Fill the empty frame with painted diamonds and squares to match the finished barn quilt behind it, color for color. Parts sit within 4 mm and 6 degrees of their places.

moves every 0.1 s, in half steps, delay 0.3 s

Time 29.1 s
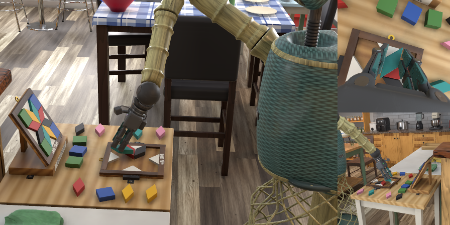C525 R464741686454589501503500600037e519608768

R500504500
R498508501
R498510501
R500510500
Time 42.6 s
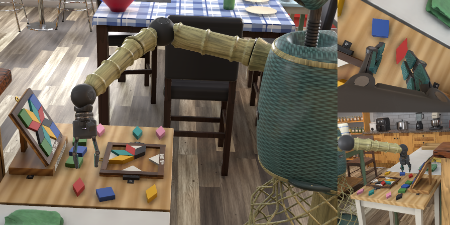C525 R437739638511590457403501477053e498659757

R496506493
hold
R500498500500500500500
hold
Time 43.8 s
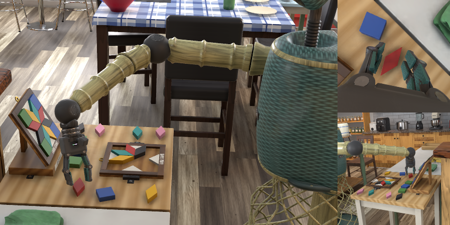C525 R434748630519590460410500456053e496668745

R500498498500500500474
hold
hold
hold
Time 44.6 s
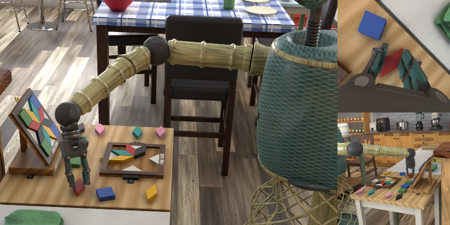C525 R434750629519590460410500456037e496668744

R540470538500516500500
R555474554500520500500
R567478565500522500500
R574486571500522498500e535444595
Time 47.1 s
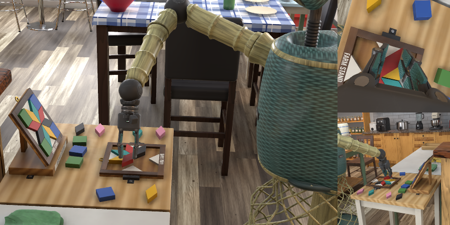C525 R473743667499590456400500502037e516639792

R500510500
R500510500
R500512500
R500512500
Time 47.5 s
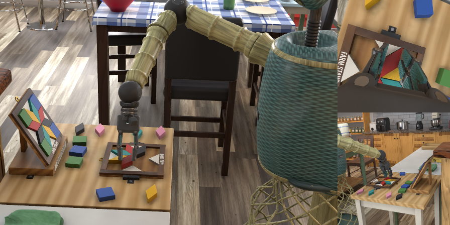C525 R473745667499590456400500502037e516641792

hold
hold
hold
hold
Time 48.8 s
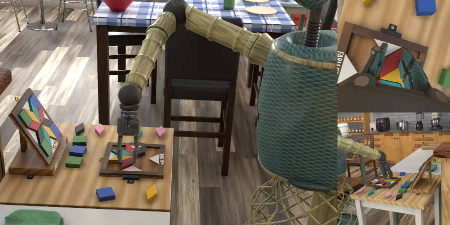C525 R473748667499590456400500502050e515642792

R502478500
R503468495500504500500
R511468478502512500503
R522474460502520500500
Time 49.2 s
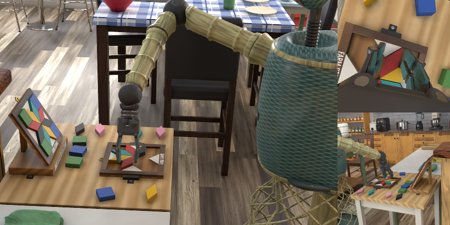C525 R473747667499590456400500502050e515642792

R532478442502524499500
R539478429502528499500
R543484420502528500500
R547490414502528500500
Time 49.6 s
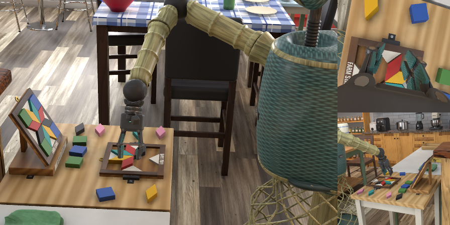C525 R476741661494590457401500513053e516633788

R549498415502528499500
R546504418502528499500
R544510424502528499500
R538514433502528499500
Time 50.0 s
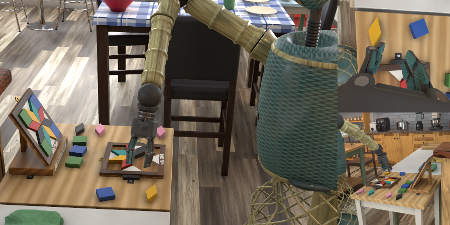C525 R486738644486591461406499533053e514616766

R531520448502526499500
R518518465500520500500
R508510483500510500500
R503502497
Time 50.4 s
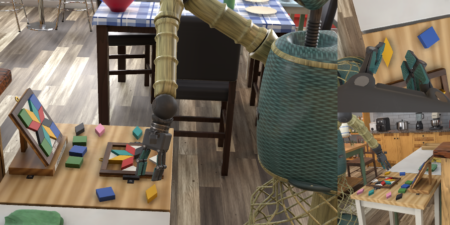C525 R495741627478592467416499554053e513607735

hold
hold
R496520491
R491538486
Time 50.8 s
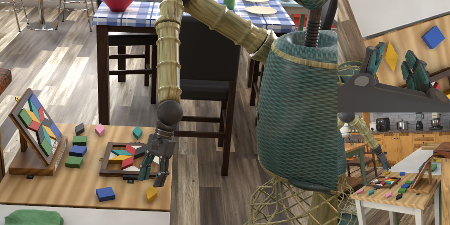C525 R496742625477592468418499558053e513608732

R493538488
R495526495
R500512498
hold
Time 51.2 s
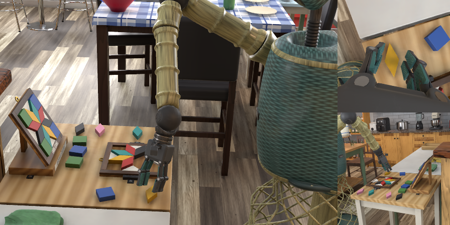C525 R495748623477592468418499558053e511611730

hold
R500500500500500500474
hold
hold
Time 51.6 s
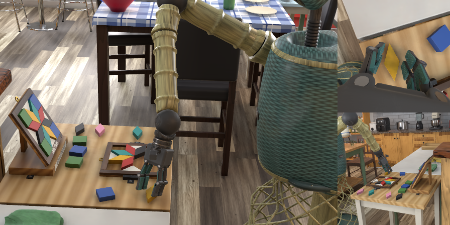C525 R495750623477592468418499558053e509614728

hold
R500494500
R500474500
R500456502500502500500
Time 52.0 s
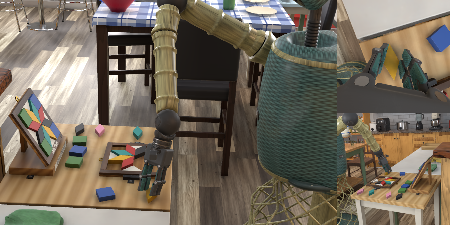C525 R495750623477592468418499558037e509614728

R498458516500510500500
R496472534500520500500
R494480554500530500500
R492482568500534500500
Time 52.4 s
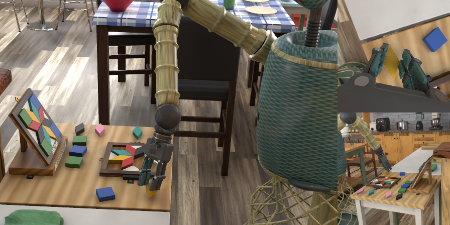C525 R495743624476592469420499560037e512609731

R492482578500534500500
R491486584500534500500
R490492588500534500500
R490494586502534500500
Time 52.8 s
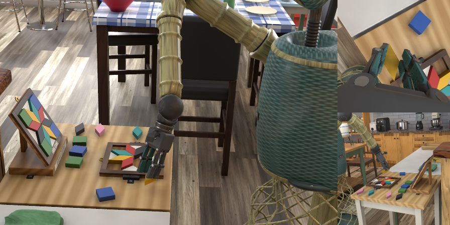C525 R493739638469592475437500577037e516604741

R488496586502534500500
R490500586502534499500
R490504586500534498500
R490508586500536500500
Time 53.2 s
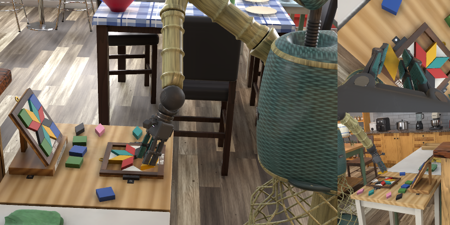C525 R491737657463591483459500591037e519602755

R491510582502536500500
R493514572502534500500
R493516556502530500500
R494516542502526500500
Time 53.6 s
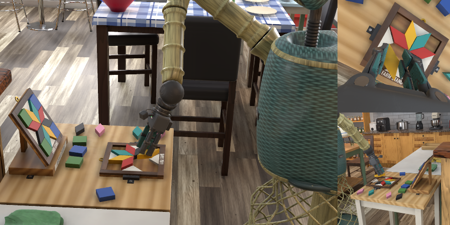C525 R489739676461592493484500599037e522603767

R497510522500516500500
hold
hold
hold
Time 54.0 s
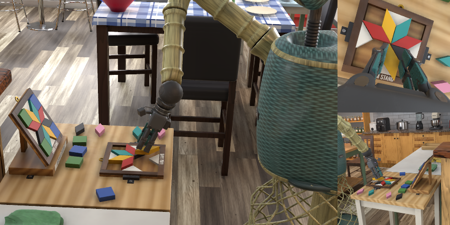C525 R487742686460592501502500600037e522605770

R500502498
R500506498
R502508500
R500510500
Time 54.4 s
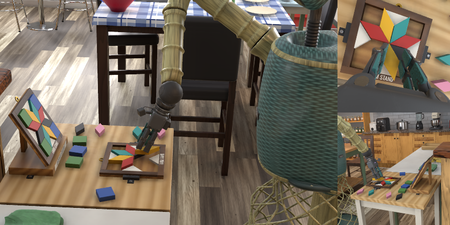C525 R487742686460592501503500600037e522605771

R500510500
R498510501
R497508503
R498510501
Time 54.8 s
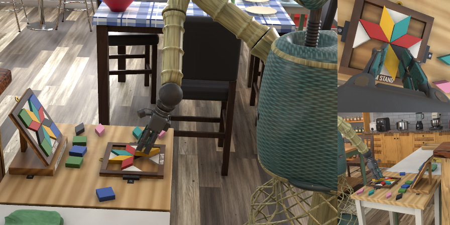C525 R487744686460592501503500600037e521607770

R500512500
R500512498
R500510500
R500508500
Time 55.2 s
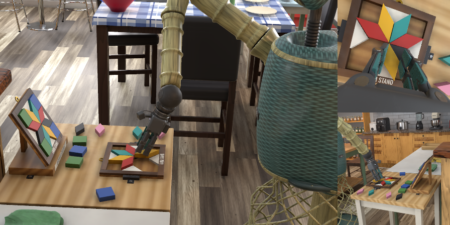C525 R487746686460592501503500600037e520608770

hold
R500500500
hold
hold
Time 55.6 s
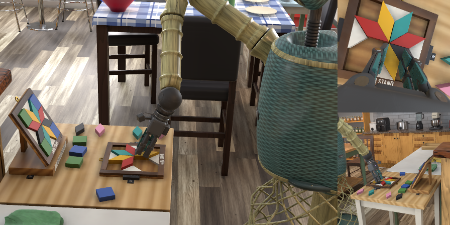C525 R487748686460592501503500600037e519610770

hold
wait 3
R500500498500500500513
hold
hold
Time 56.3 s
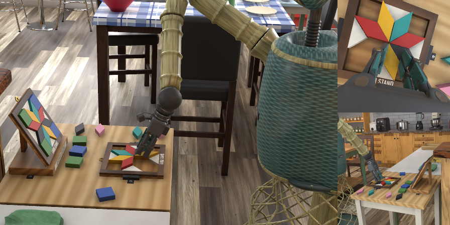C525 R487748686460592501503500600037e519610770

hold
R502494500
R502480500
R495470503500504500500
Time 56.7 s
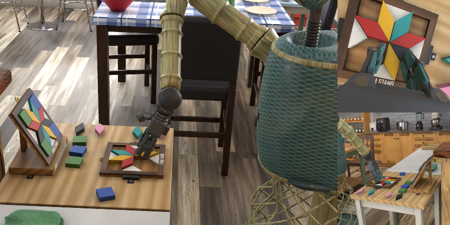C525 R487748686460592501503500600050e519610770

R483472512500514500503
R467480525502524500500
R450484538502530500500
R440486546500534500500
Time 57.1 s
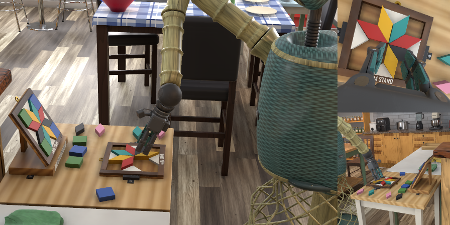C525 R486743687460592503508500600053e522606771

R432486552500536502500
R427488557501536502500
R428490555502536500500
R425492556502536500500
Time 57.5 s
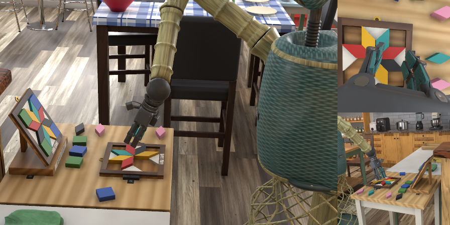C525 R473739697461591513532500595053e523606774

R425494556501536502500
R427496557501536502500
R428496555501534502500
R426500555501534502500
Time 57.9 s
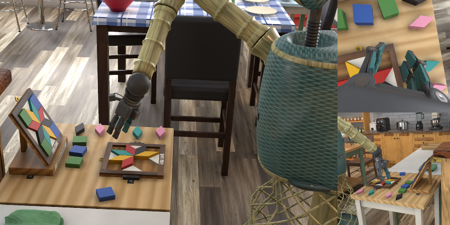C525 R456738710466591524556500583053e522608776

R428504555502536500500
R427504557502536500500
R427506557501534502500
R428508553501534502500
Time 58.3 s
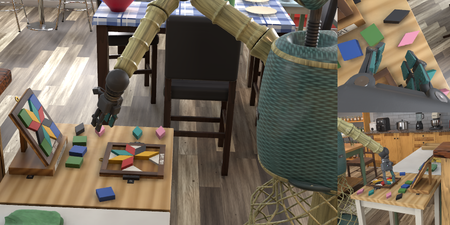C525 R440738722473591532576500564053e519613776

R433510550501536502500
R441512544501534502500
R455514535502530500500
R467512525502524500500
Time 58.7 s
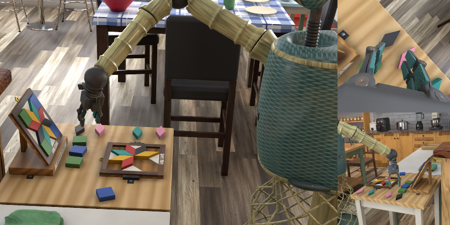C525 R426739733481591538590500545053e516619774

R483506510501512502500
R498502501
hold
hold
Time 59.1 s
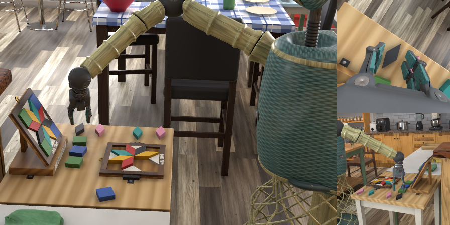C525 R417742740490590542597500525053e510627770

R497520512500498500500
R495538521
R496536518
R499524506
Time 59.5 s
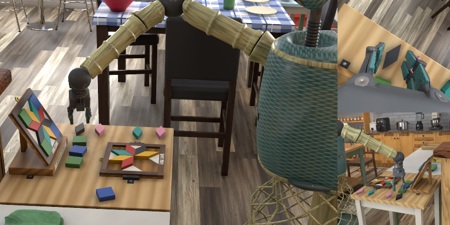C525 R417744741489590542597500525053e510628771

R502512500
R500502498
hold
R500500500500498500474
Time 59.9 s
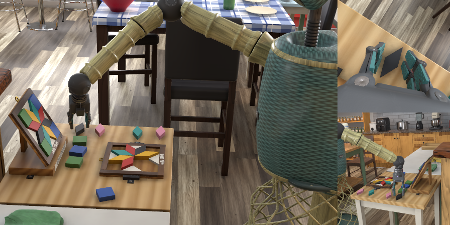C525 R416750743489590542597500525053e509632771

hold
hold
R500498498
R500494498
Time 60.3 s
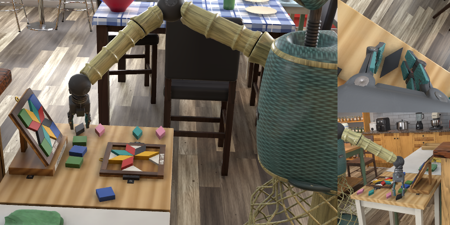C525 R416750743488590542596500526037e509632772

R500474498
R503456497
R514458485500496500500
R528472469500492500500
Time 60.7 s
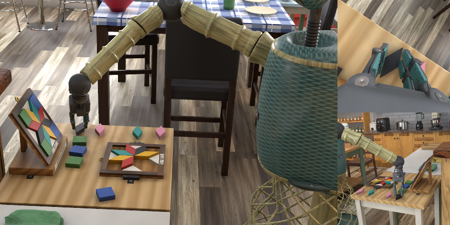C525 R416747743488590542596500526037e510630772

R542482452502490500500
R555484439500488500500
R563484431500486500500
R566486427500486498500
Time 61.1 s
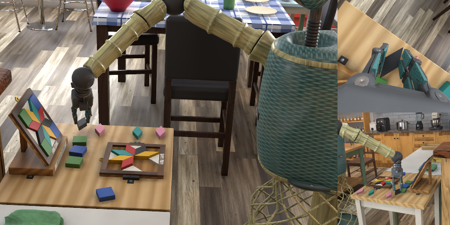C525 R422741737486590542595501531037e512623772

R569488424500486498500
R567490423500486500500
R570492422498486500500
R569496424499488498500
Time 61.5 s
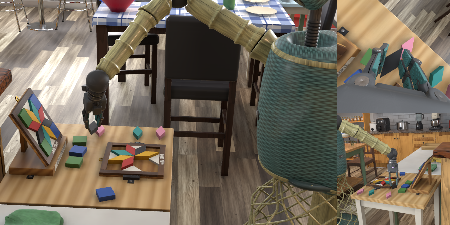C525 R434738723482590540592500540037e514617769

R569498424500488498500
R570500422500486498500
R569500424500486500500
R569502424500486500500
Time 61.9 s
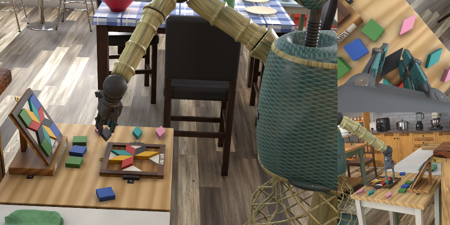C525 R449737707478590538587501549037e516610763

R569506424500486498500
R567508425499486498500
R562510428498488500500
R558512436500488500500
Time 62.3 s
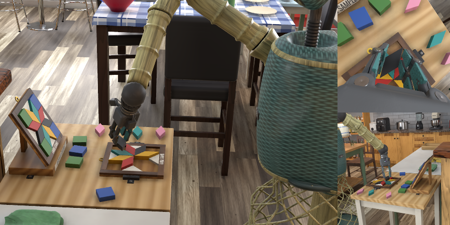C525 R465737690474589536581500559037e516606753

R548514445500488500500
R536514461500490500500
R519508482499494498500
hold
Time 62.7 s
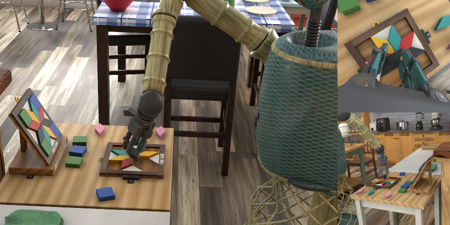C525 R479740674470589533574500567037e515604739

hold
hold
hold
R496500499
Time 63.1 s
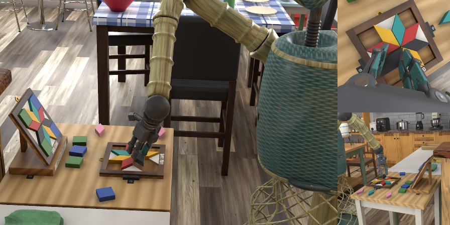C525 R481741671470590531573500569037e515605738

R494500499
R496504499
R500508498
R500510498
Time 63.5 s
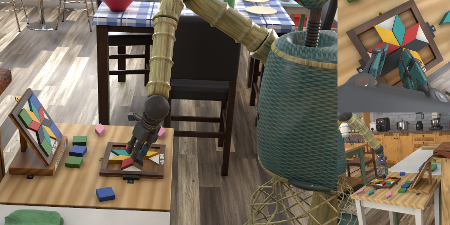C525 R481741671470590532573500569037e515605737

R500510500
R501510502
R501508502
R501510502
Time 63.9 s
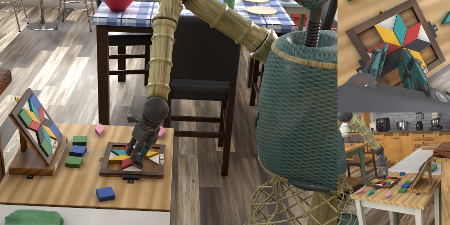C525 R481743671470590532572500569037e514606737

R500510502
R500512500
R500510500
R500510500
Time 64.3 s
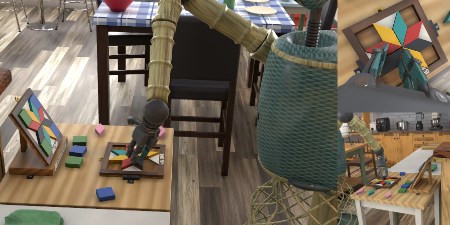C525 R481746671470590532572500569037e513608736

hold
R500504500
hold
hold
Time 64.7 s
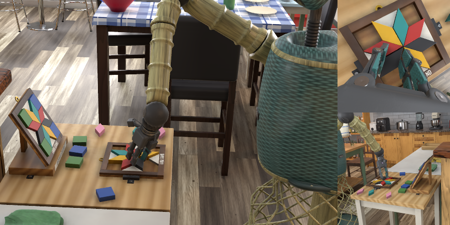C525 R481748672470590532573500569037e512609736

R500500498500500500513
hold
hold
hold
